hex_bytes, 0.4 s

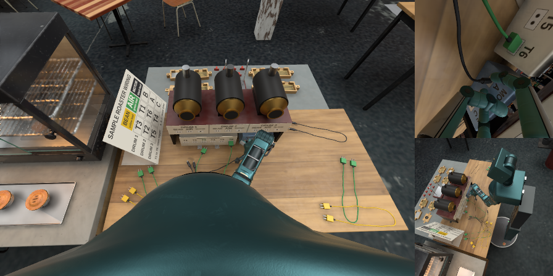R 213 799 414, -2 77 64, -2 -64 77, 35, tips 0 30 106, 20 12 152, -20 12 152. Base. Head -3 60. Camera 852, 0 87 50, 100 0 0

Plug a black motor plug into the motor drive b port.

9F17B86DD7DF82D7C4C42800800800800800800800800800800800800800800
